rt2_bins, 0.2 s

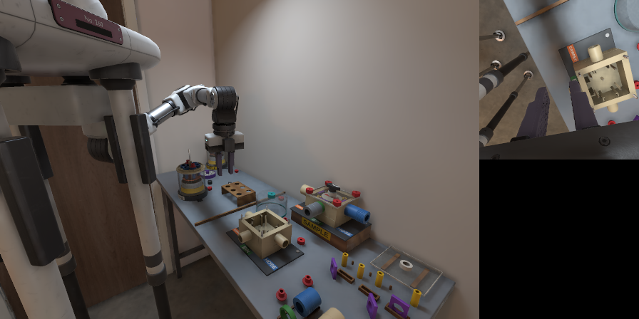R 274 -349 247, 4 3 -100, 51 -86 -1, 26. Base. Camera -359 -486 491, 94 13 -31, 13 -99 -2

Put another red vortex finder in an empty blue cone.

0 101 107 109 126 129 128 195 128 128 128
